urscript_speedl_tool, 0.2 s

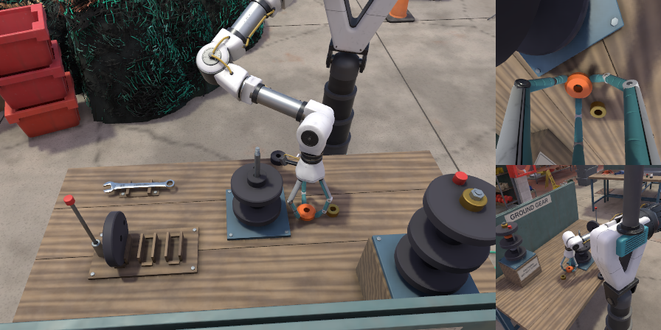R 170 947 691, 1 99 -16, 83 8 55, 51, tips 0 -31 199, 27 16 199, -28 17 199. Base. Camera 971, -1 73 68, 100 1 0

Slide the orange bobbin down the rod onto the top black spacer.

speedl(in_tool([-0.027, -0.051, -0.142, -0.02, -0.01, -0.09]), a=5)
rq_move(202)
set_thumb([0.000, 0.000, 0.000])
set_index([0.000, 0.000, 0.000])
set_middle([0.000, 0.000, 0.000])
set_base([0.000, 0.000, 0.00])
